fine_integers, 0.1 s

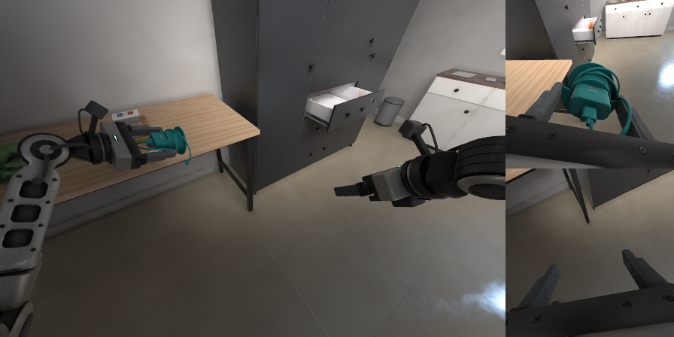R 423 -209 320, 56 26 -79, 42 -91 0, 94. L 498 284 360, 74 -58 -35, -67 -66 -34, 78. Base. Head 6 42. Camera 124 7 624, 74 7 -67, 10 -100 0
42350,-20938,32041,-27744,-6117,-9590,9388,49781,28423,36047,21322,-12055,16865,7790,0,0,0,979,7332

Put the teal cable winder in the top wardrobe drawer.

42311,-20874,32093,-27758,-6123,-9593,9389,49697,28486,36091,21305,-12037,16897,6797,-5824,353,-1288,966,7331
